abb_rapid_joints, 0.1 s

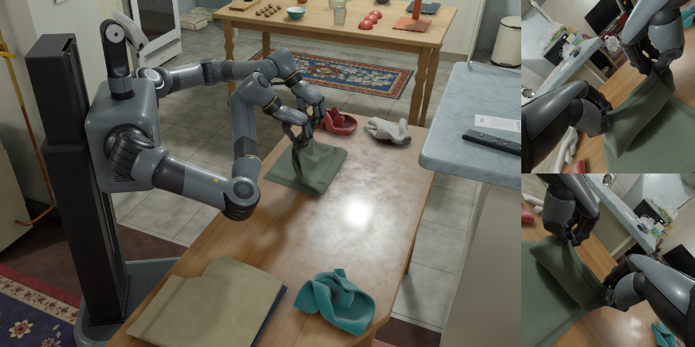R joints 62 32 -49 118 29 -116 80, 565 -9 881, 10 -7 -99, 97 -22 12, 0, tips 18 45 120, 25 60 125, 6 60 125, -13 53 121. L joints 59 59 -41 113 69 -67 20, 632 110 880, 11 -6 -99, -74 66 -12, 0, tips 18 -48 119, 25 -61 125, 6 -58 125, -13 -53 121. Torso joints 437. Base. Camera 309 -1276 1657, 9 82 -57, 99 -12 -1
T_ROB_R: MoveAbsJ [61.8,31.7,-48.8,118.4,28.6,-115.8,79.9], vmax, fine, tool0;
T_ROB_R: g_MoveTo 0.0;
T_ROB_R: Set_thumb [18.5,44.8,120.4];
T_ROB_R: Set_index [24.7,60.4,125.1];
T_ROB_R: Set_middle [5.6,59.7,125.0];
T_ROB_R: Set_ring [-13.1,52.6,121.4];
T_ROB_L: MoveAbsJ [58.9,59.1,-40.7,112.8,69.3,-67.2,19.5], vmax, fine, tool0;
T_ROB_L: g_MoveTo 0.0;
T_ROB_L: Set_thumb [18.1,-47.7,119.2];
T_ROB_L: Set_index [24.7,-60.7,125.1];
T_ROB_L: Set_middle [5.6,-58.2,124.5];
T_ROB_L: Set_ring [-13.1,-53.3,121.5];
Set_torso [436.7];
Set_base [0.0,0.0,0.0];

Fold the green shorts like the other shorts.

T_ROB_R: MoveAbsJ [61.7,31.8,-48.7,118.3,28.6,-115.6,79.7], vmax, fine, tool0;
T_ROB_R: Set_thumb [20.7,66.8,109.1];
T_ROB_R: Set_index [22.8,40.3,116.9];
T_ROB_R: Set_middle [5.6,48.8,119.8];
T_ROB_R: Set_ring [-13.3,53.0,121.2];
T_ROB_L: MoveAbsJ [59.0,59.2,-40.7,112.5,69.3,-67.2,19.4], vmax, fine, tool0;
T_ROB_L: Set_thumb [20.5,-66.2,109.0];
T_ROB_L: Set_index [22.8,-40.1,116.5];
T_ROB_L: Set_middle [5.6,-49.4,120.0];
T_ROB_L: Set_ring [-13.3,-53.8,121.4];
Set_base [-0.1,0.0,0.0];
